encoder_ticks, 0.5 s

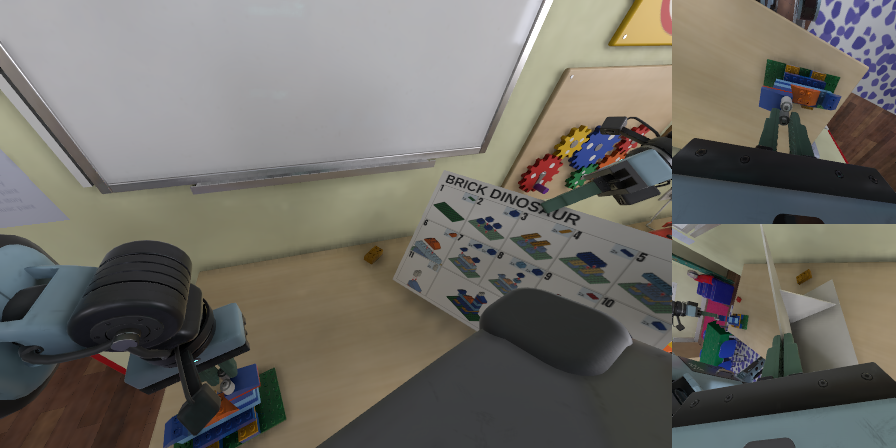R joints 145 117 -90 101 -54 98 -15, 289 -553 320, 43 59 -68, 32 -81 -50, 3. L joints 122 25 -95 124 -86 84 -85, 355 56 183, 0 -1 -100, 6 100 -1, 14. Torso joints 427. Base. Camera 178 -40 565, 67 -36 -65, -47 -88 0
3692,3378,1024,3196,1428,3160,1880,3,3433,2331,967,3456,1074,3007,1080,14,427,0,0,2048

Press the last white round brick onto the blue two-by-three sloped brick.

3692,3376,1024,3194,1431,3161,1882,0,3422,2330,958,3457,1058,3001,1082,0,427,0,0,2048
